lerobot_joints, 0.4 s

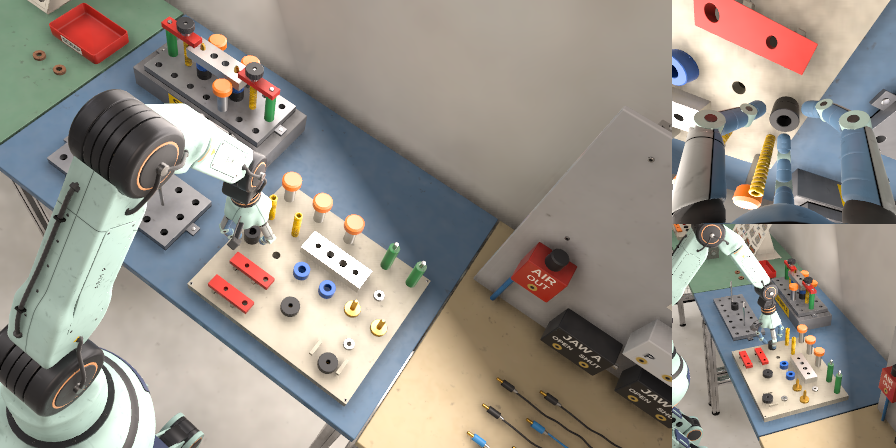R joints 0 23 118 -9 26 -75, 435 -19 34, 10 -7 -99, 12 99 -6, 47, tips 0 -32 146, 27 16 146, -27 15 147. Torso joints 280. Base. Camera -61 -377 1149, 48 18 -86, 57 -81 16
{"j1.pos": 0.0, "j2.pos": 22.7, "j3.pos": 118.2, "j4.pos": -9.5, "j5.pos": 26.3, "j6.pos": -74.9, "grip.pos": 33, "thumb_x.pos": 0.0, "thumb_y.pos": -31.7, "thumb_z.pos": 146.1, "index_x.pos": 27.0, "index_y.pos": 15.9, "index_z.pos": 146.2, "middle_x.pos": -26.9, "middle_y.pos": 15.5, "middle_z.pos": 146.7, "t1.pos": 280.0, "forward.pos": 0.0, "left.pos": 0.0, "turn_left.pos": 0.0}

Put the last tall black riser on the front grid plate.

{"j1.pos": 0.0, "j2.pos": 23.6, "j3.pos": 118.3, "j4.pos": -10.1, "j5.pos": 25.2, "j6.pos": -74.0, "grip.pos": 33, "thumb_x.pos": 0.0, "thumb_y.pos": -31.8, "thumb_z.pos": 146.1, "index_x.pos": 26.9, "index_y.pos": 16.0, "index_z.pos": 146.2, "middle_x.pos": -26.8, "middle_y.pos": 15.5, "middle_z.pos": 146.8, "t1.pos": 280.0, "forward.pos": 0.0, "left.pos": -0.1, "turn_left.pos": 0.0}
